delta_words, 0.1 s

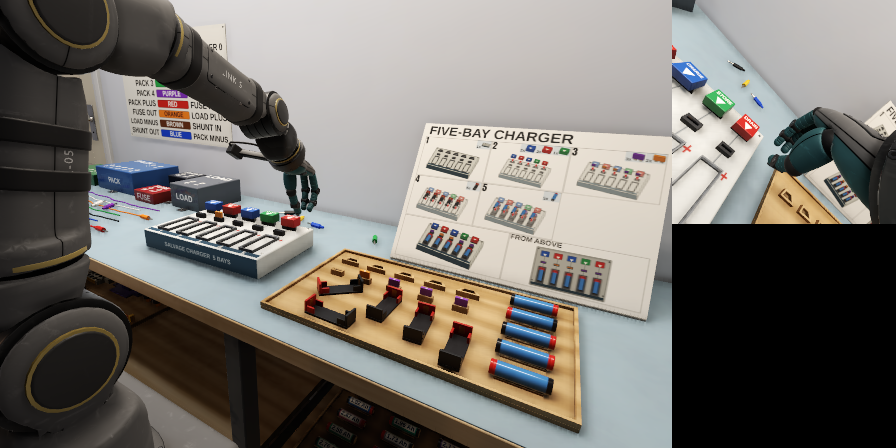R -62 203 696, 4 99 9, 49 -10 87, 13, tips 13 26 104, 18 53 106, 3 52 105. Base. Camera 1130, 1 32 95, 100 -3 0

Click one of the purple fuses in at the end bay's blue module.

R right 62 down 1 near 45 cw 1 tipright 1 close 1t500500500i500501500m500500500 B500500500
